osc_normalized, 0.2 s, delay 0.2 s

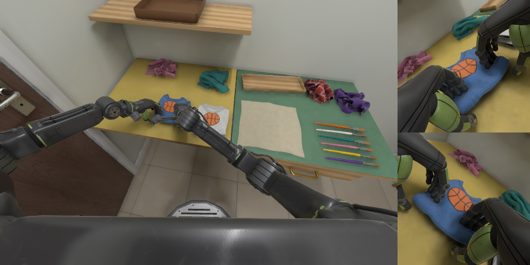R 521 105 26, 14 19 -97, 98 14 17, 42, tips 15 18 124, 21 75 125, 4 75 125, -12 76 122, -28 78 109. L 534 208 26, 5 -24 -97, -87 47 -16, 42, tips 15 -18 124, 21 -75 125, 4 -75 125, -12 -76 121, -28 -78 109. Base. Head 1 57. Camera 93 3 584, 54 0 -84, 1 -100 0

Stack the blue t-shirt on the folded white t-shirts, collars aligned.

[-0.001, 0.000, -0.024, 0.000, 0.000, 0.000, 0.13, 0.000, 0.000, 0.000, 0.000, 0.000, 0.000, 0.000, 0.000, 0.000, 0.000, 0.000, 0.000, 0.000, 0.000, 0.000, 0.000, 0.000, -0.024, 0.000, 0.000, 0.000, 0.13, 0.000, 0.000, 0.000, 0.000, 0.000, 0.000, 0.000, 0.000, 0.000, 0.000, 0.000, 0.000, 0.000, 0.000, 0.000, 0.000, 0.000, 0.000, 0.000, 0.000]
